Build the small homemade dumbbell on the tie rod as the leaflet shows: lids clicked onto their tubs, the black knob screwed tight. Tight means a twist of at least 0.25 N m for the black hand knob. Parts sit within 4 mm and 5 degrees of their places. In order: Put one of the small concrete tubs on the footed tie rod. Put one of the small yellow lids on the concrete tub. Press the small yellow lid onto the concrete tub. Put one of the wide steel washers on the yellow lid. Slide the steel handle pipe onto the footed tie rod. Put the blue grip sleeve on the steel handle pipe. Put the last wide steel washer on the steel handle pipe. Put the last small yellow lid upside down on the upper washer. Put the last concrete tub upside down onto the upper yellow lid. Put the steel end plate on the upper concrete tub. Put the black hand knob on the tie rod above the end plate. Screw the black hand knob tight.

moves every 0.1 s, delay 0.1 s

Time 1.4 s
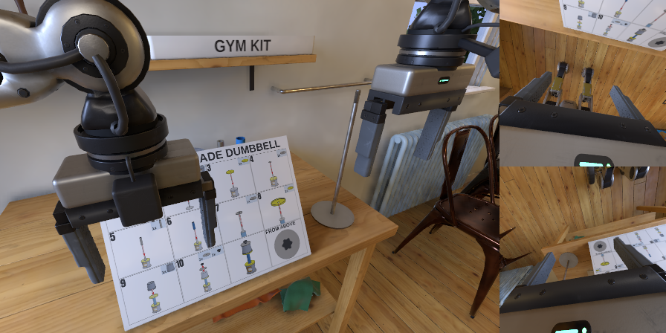C529 R551539325500600500408500461110e607502284 L473555299500600500592500539110e408509267

hold
L494500497
L483499491
L470498485
L460497479
L454496476
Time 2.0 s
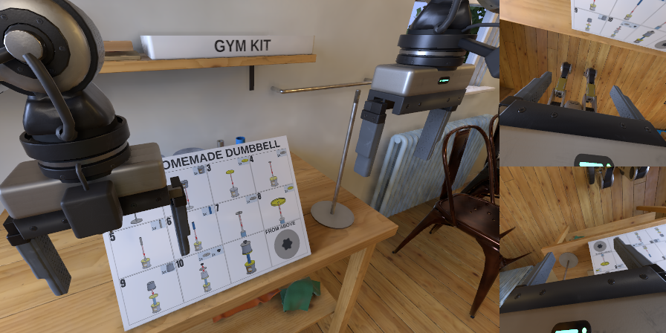C529 R551539325500600500408500461110e607502284 L464554294500600501592499539110e402510263

L451496474
L451496474e466507456
L451496475e470506453
L452496476
L454497476
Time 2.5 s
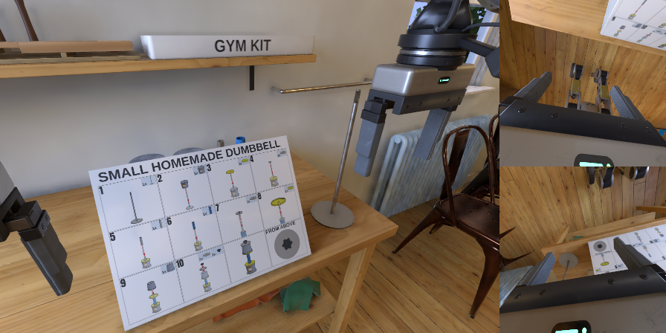C529 R551539325500600500408500461110e607502284 L437552281501600501592499539110e383514241

L462498481
L474498487
L486499493
hold
hold
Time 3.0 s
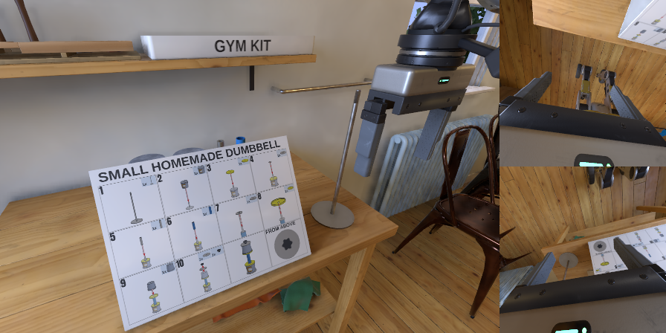C529 R551539325500600500408500461110e607502284 L423551273500600500592499539110e375519224

hold
L500499500
R498501500500501502500
R496502500500502504500
R494504501500502506500e503504498
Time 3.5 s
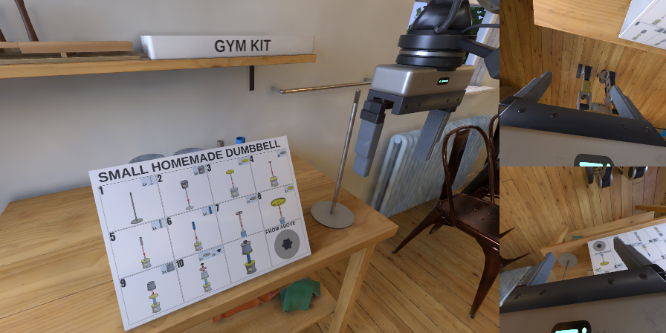C529 R550539325498600500408499462110e608502284 L423551273500600500592500539110e375519224

R491505501499503509500e504505497
R487505501499505512500e506508497
R485506502499506514500e507511497
R482506503498507516500e507513498
R478504503497508519500e508516498
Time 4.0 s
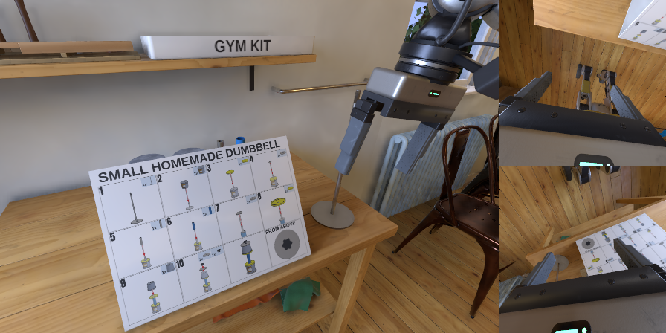C529 R544542326478598499407479470110e610506283 L423551273500600500592500539110e375519224

R474502503496510522500e508518498
R472499504496511524500e508520498
R470496506495511526500e508522498
R468492506493512527500e506524501
R466487507490513529500e505527503
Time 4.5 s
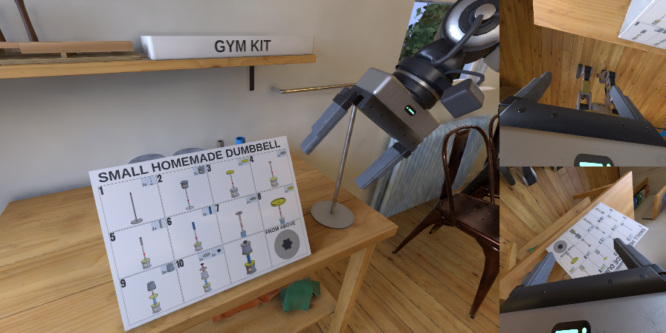C529 R529542328439579500421439490110e614516282 L423551273500600500592500539110e375519224

R466483509488513531500e504529504
R467479511487513532500e502528505
R468475512485513533500e501529508
R469472514482513533500e497531509
R471471516479513533500e495529514
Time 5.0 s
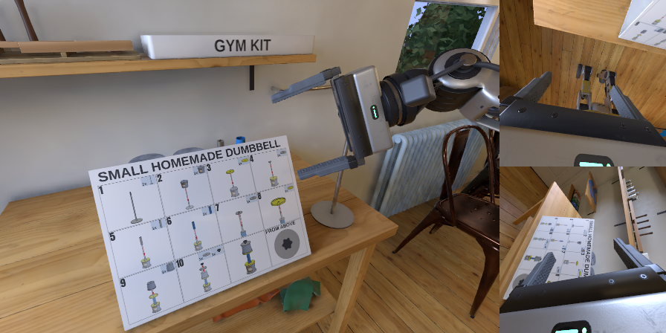C529 R511531333406532506470408525110e616530284 L423551273500600500592500539110e375519224

R474472518476512532500e491528515
R477473518474511531500e489526516
R478478519472510529500e486523518
R478484519471509527500e481521521
R476489518469507525500
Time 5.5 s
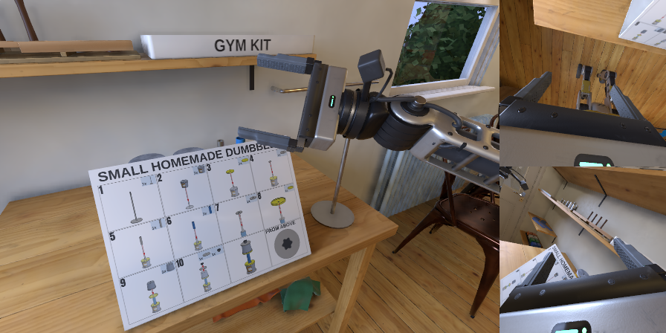C529 R498517343404483524529430566110e611545293 L423551273500600500592500539110e375519224

R475497517468506522500
R473504514468506519500
R470512509468506515500
R468519504468505511500
R467525499469504508500e470503523
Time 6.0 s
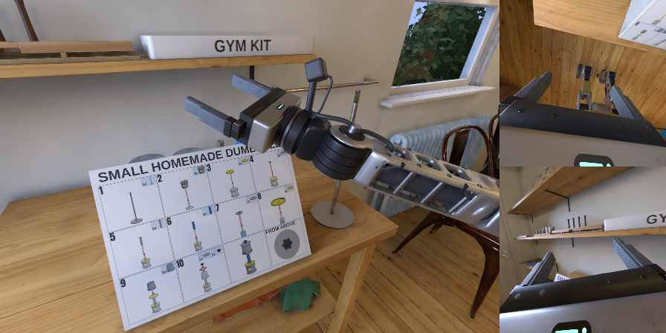C529 R483518350417472549552493585110e598552306 L423551273500600500592500539110e375519224

R468530495471505504500e469495523
R471533490473506500500e469489522
R474537485476507496500e469489520
R479539483479507494500e468488517
R485539481482508492500e471484516
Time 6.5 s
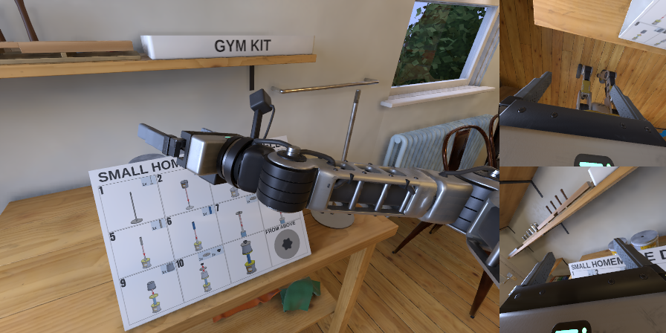C529 R467536345424499565561535571110e580551318 L423551273500600500592500539110e375519224

R492538482485509489500e469481513
R499535482488510488500e471480511
R505532484492511488500e472479509
R511529487495512487500e473480507
R515524490498512487500e477479506
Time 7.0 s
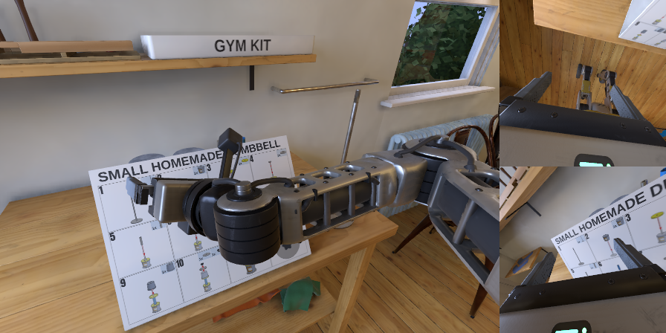C529 R465555336440528575579535550110e565541325 L423551273500600500592500539110e375519224

R518519492500511488500e477479502
R519514495502511488500e480482502
R520510496503511489500e480481501
R520507498504510490500e483482500
R519502499505509492500e486485499
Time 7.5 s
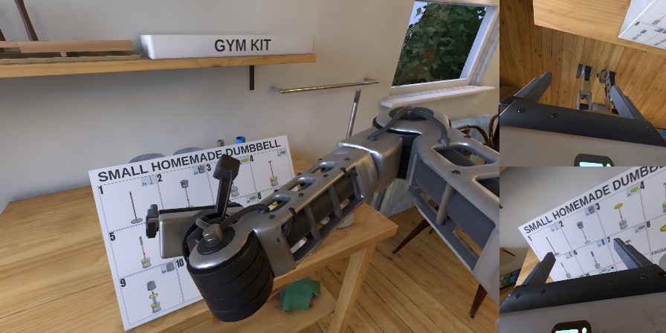C529 R475564332464536586593515532110e553531326 L423551273500600500592500539110e375519224

R517501500505508493500e490489500 L500501500
R515499500505506494500e490490498
R512498500505505495500e492491499
R509499500503504497500e494494499
R505499500502503498500e496496500
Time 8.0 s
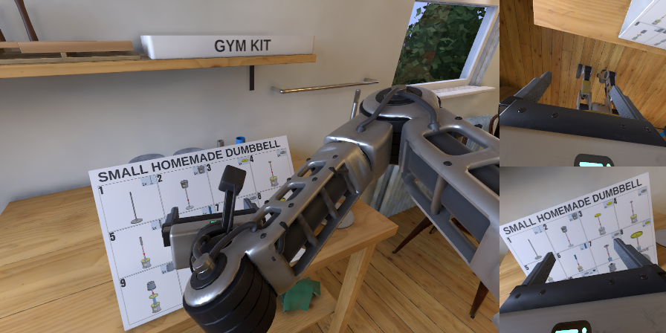C529 R484563332479531593598502522110e548524326 L423551273500600500592500539110e375519224

R503499500e497498499
hold
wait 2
R499500500
R496500499500498500500e501506501
R492500497500496500500e502515502
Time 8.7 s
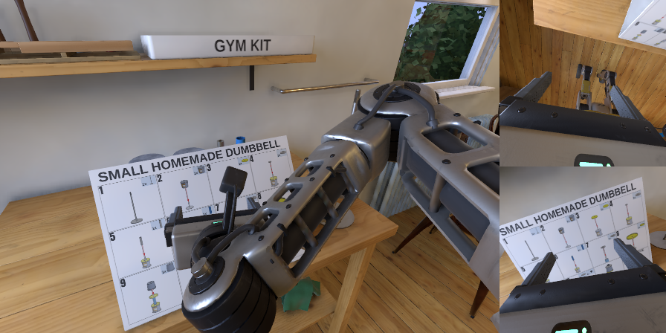C529 R485563332481530594598500520110e546523326 L423551274500600500592500539110e375519224

R488499495501494501500e502525502
R487496495502494501500e504533503
R488494497503494502500e506538500
R493493500504496502500e509538499
R498493503505498501500e509539496
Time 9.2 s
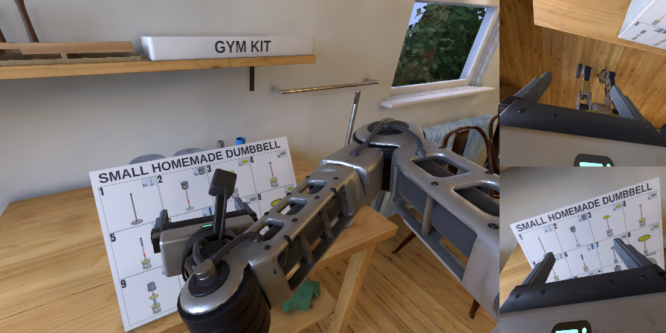C529 R479562330472527592596501529110e548537327 L423551274500600500592500539110e375519224

R501492505505500501500e508533495
R504494505504501500500e507524495
R504497503502501500500e505514497
Re501506498
hold
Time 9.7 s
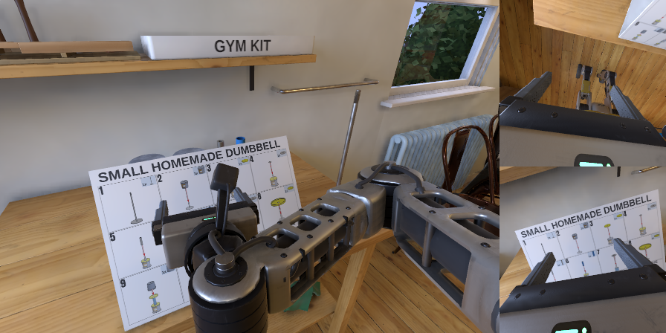C529 R479558332471521593596500529110e552552325 L423551274500600500592500539110e375519224

hold
hold
Re500507498
Re501520494
Re501531490
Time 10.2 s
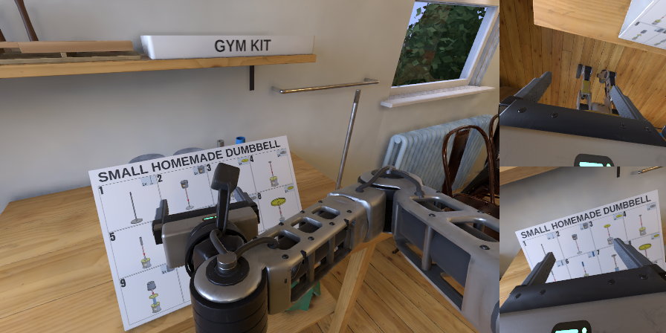C529 R479558332471521593596500529110e552553324 L423551273500600500592500539110e375519224

Re501535487
Re500535485
Re499534483
Re498533481
Re496532479
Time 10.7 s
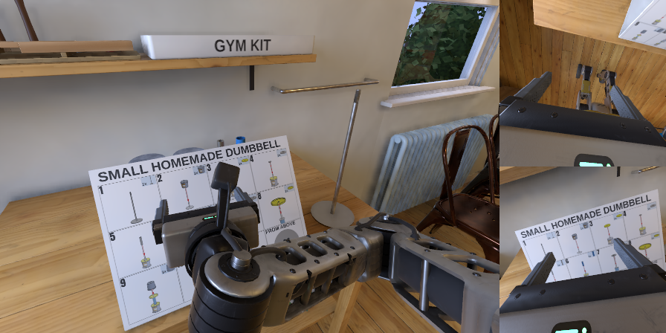C529 R479558332471521593596500529110e553571317 L423551274500600500592500539110e375519224

Re495532477
R499500500e494532474
Re492530472
R500500500e493525474
Re496514485
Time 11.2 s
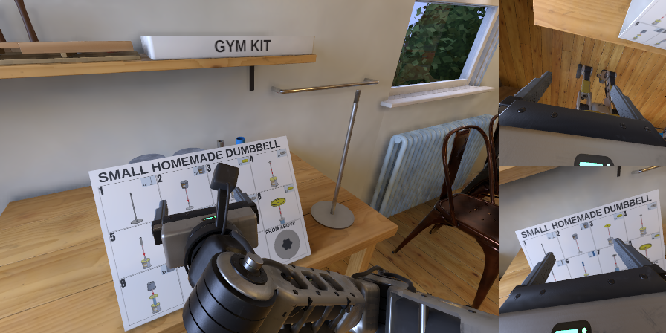C529 R479558332471521593596500529110e549588304 L423551274500600500592500539110e375519224

hold
hold
hold
B500500504
B500500511
B500500521
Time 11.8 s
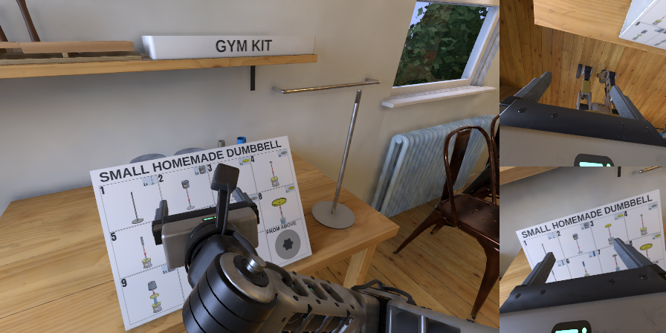C529 R479558332471521593596500529110e548592300 L423551273500600500592500539110e375519224

B500500530
B500500538
R499500500 L499500499 B500500546
B500500553
B500500560
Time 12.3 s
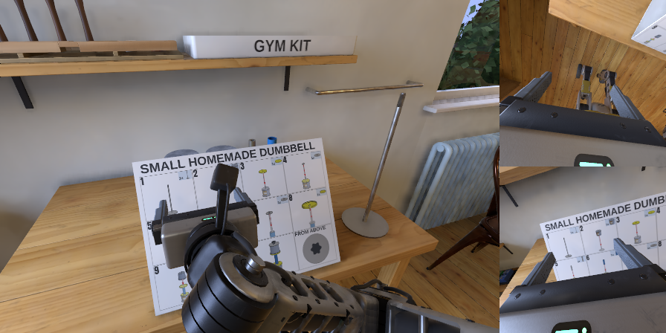C529 R479558332471521593596500529110e550592299 L422551273500600500592500539110e375519226

B500500566
B500500571
B500500575
B500500578
B500500580
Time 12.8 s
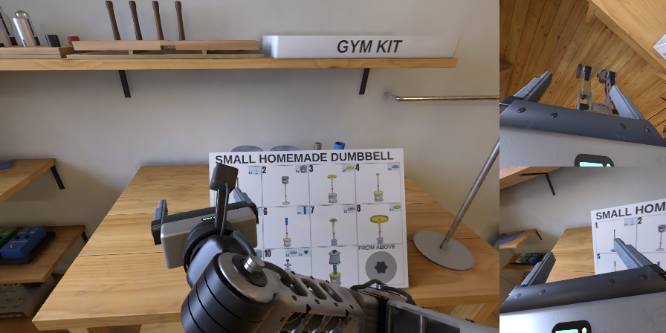C529 R479558332471521594596500529110e550592299 L422551273500600500592500539110e375519227

R499500499 B500500582
B500500582
R500500500 B500500582
B500500580
B500500577
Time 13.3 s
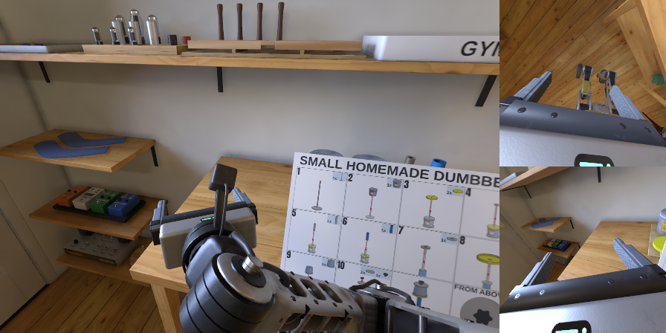C529 R479558332471521594596500529110e550592299 L422551273500600500592500539110e375519227

B500500573
B500500569
B500500564
B500500557
B500500550
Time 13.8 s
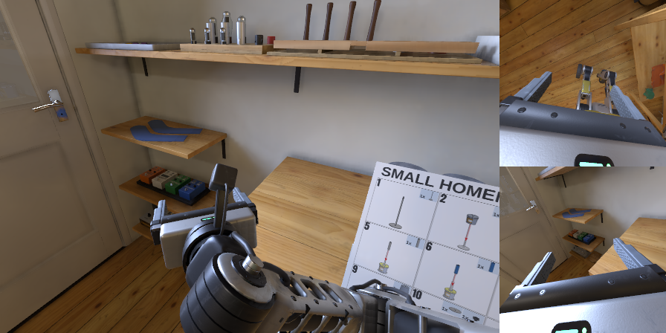C529 R479558332471521594596500529110e550592299 L422551273500600500592500539110e375519226

R501500500 B500500543
B500500535
B500500526
B500500517
R501500500 L501500501 B500500508
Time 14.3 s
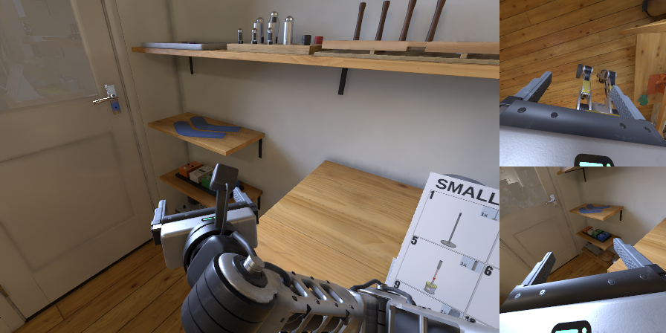C529 R479558332471521594596500529110e549592300 L422551273500600500592500539110e375519224

hold
hold
hold
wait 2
B498500502
B494500505
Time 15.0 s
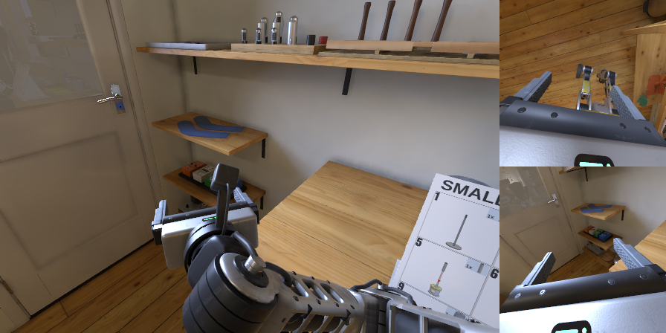C529 R479558332471521593596500529110e548592300 L423551273500600500592500539110e375519224

B490500508
B486500510
B483500513
B480500516
B476499519
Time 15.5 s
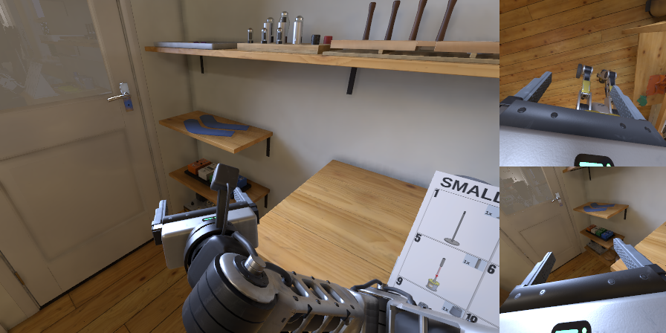C529 R479558332471521593596500529110e548592300 L423551273500600500592500539110e375519224

B472499522
B469499525
B466499527
B463499530
B460499533
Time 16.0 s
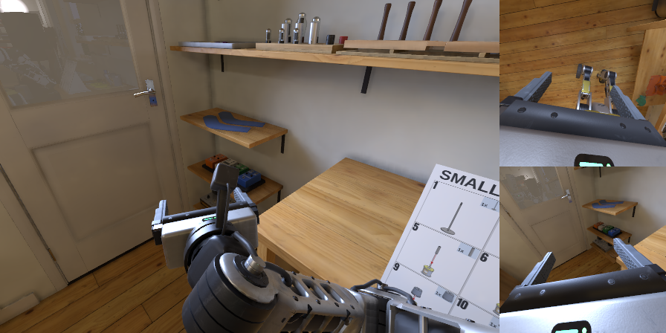C529 R479558332471521593596500529110e548592300 L423551273500600500592500539110e375519224

L500500499 B456499535
R499500499 B453499537
B450498539
B448498542
B445498544
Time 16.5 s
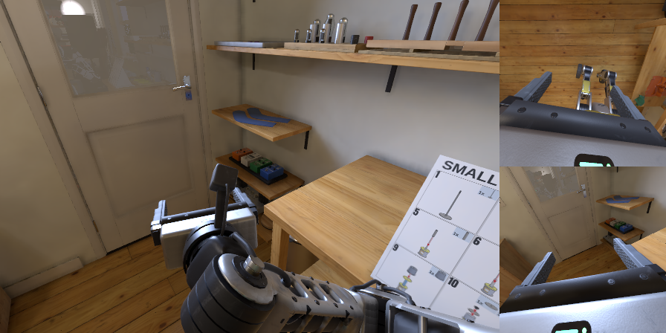C529 R479558332471521593596500529110e548592300 L423551273500600500592500539110e375519224

B443498546
B440497547
B438497549
B436497551
B434497553
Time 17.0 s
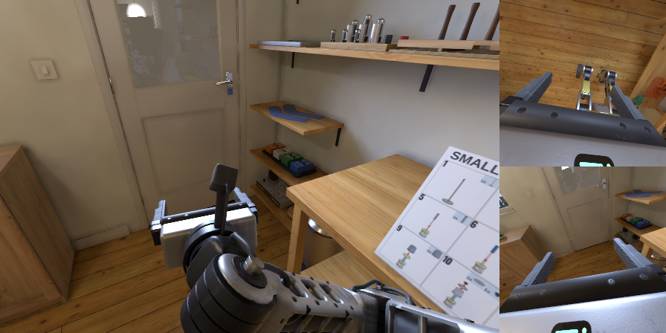C529 R479558332471521594596500529110e548592300 L423551273500600500592500539110e375519223

B432496554
B431496556
B429496557
B428496558
L500499499 B427496558
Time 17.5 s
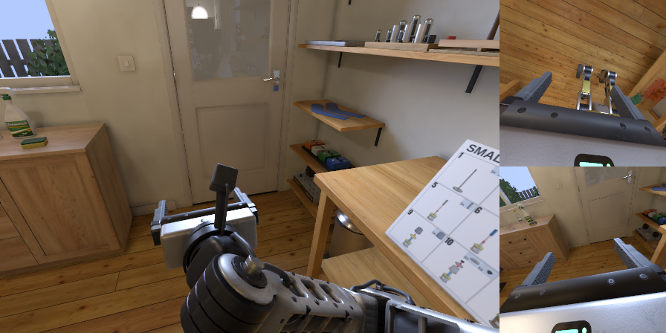C529 R479558332471521594596500529110e548592300 L423551273500600500592500539110e375519223

B426496559
L500500500 B424496560
B424496561
B424496561
R500500501 B424496561
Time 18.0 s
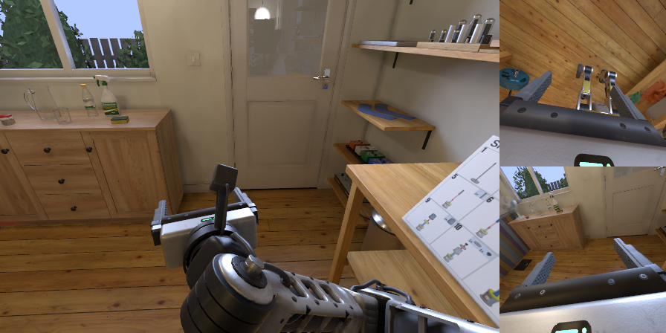C529 R479558332471521594596500529110e548592300 L422551273500600500592500539110e375519223

B423496561
B423496561
B424496561
B424496561
B425496560
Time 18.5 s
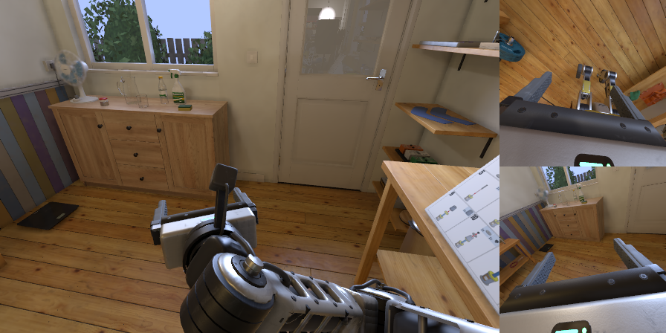C529 R479558332471521594596500529110e548592300 L422551273500600500592500539110e375519223

B425496559
B426496559
B427496558
B429496557
B431496556
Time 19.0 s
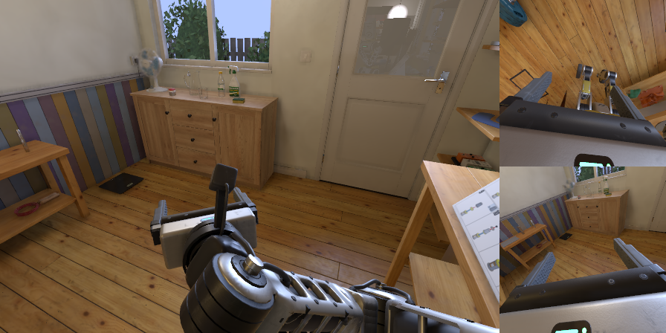C529 R479558332471521594596500529110e548592300 L422551273500600500592500539110e375519223

B432496555
B433497553
B435497551
B438497550
B440497548
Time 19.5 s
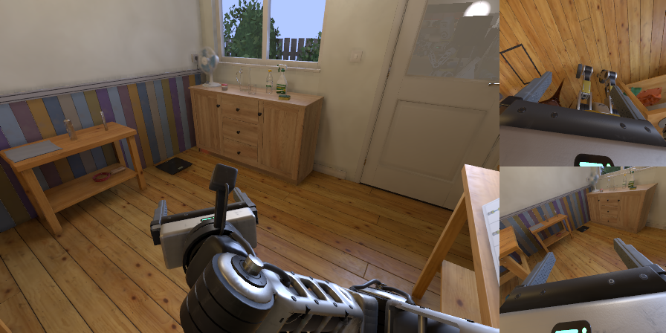C529 R479558332471521594596500529110e548592301 L422551273500600501592500539110e375519224

B442498546
B445498544
B447498542
B450498540
R501500500 B453499538
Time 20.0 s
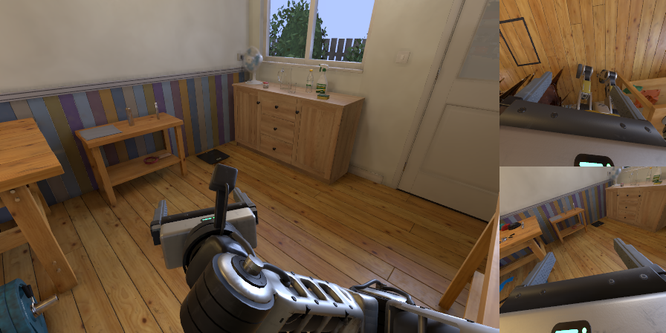C529 R479558332471521594596500529110e548592300 L422551273500600500592500539110e375519223

L500500501 B456499536
B459499533
B462499530
B465499527
B468499525
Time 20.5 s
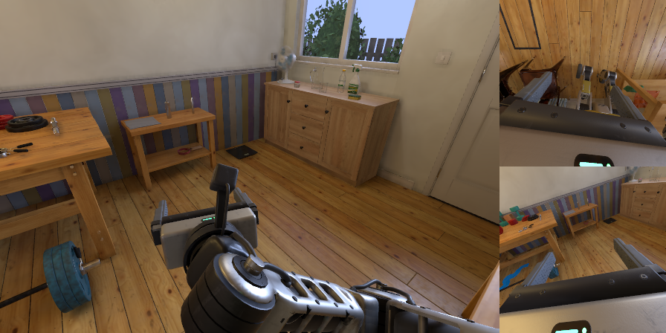C529 R479558332471521594596500529110e548592300 L422551273500600500592500539110e375519224

B472499523
B475500520
B479500517
R501500500 L501500501 B483500514
L501500501 B486500511
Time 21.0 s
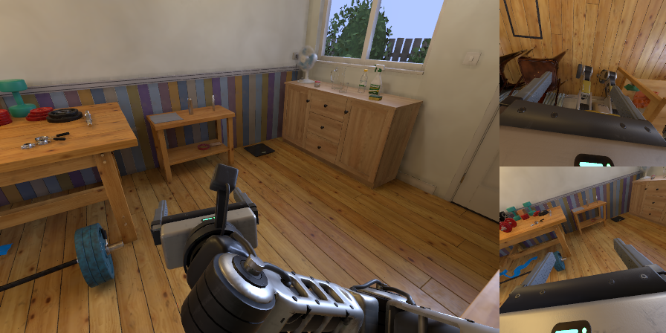C529 R479558332471521594596500529110e548592301 L422551273500600500592500539110e375519224

B489500508
B493500505
hold
hold
hold
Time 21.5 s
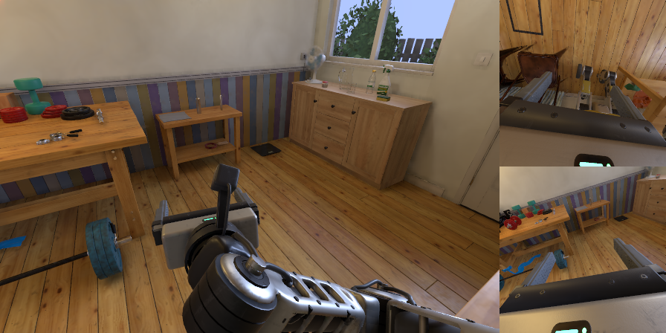C529 R479558332471521593596500529110e548592301 L423551274500600500592500539110e375519224

hold
R500500500
hold
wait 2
B500500497
B500500490
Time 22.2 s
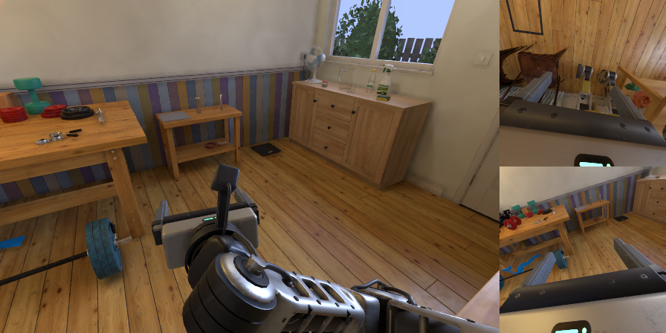C529 R479558332471521593596500529110e548592300 L423551274500600500592500539110e375519224

B500500481
B500500473
R501500500 B500500465
B500500458
L501500501 B500500450
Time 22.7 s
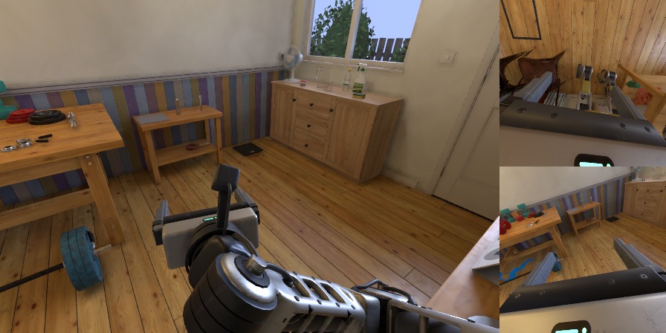C529 R480558332471521593596500529110e547592301 L423551274500600500592500539110e375519222

B500500444
B500500438
B500500433
R501500500 B500500428
B500500424
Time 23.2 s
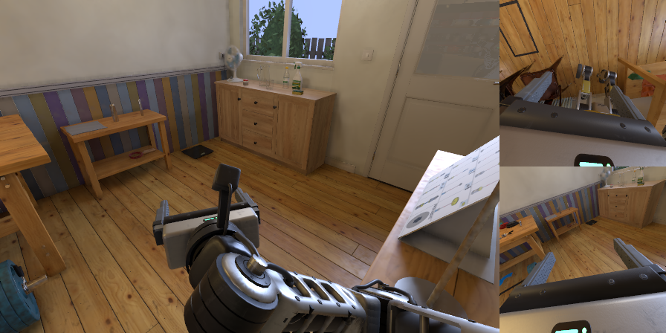C529 R480558332471521593596500529110e546592302 L423551274500600500592500539110e375519221

B500500420
B500500418
B500500418
B500500417
B500500417
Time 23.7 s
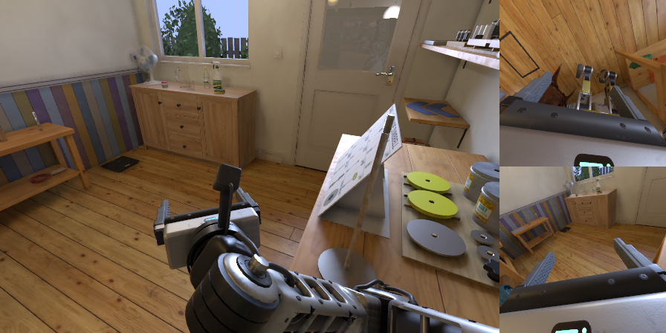C529 R480558332471521593596500529110e546592302 L423551274500600500592500539110e375519220

B500500419
B500500421
L500500500 B500500424
B500500428
B500500433
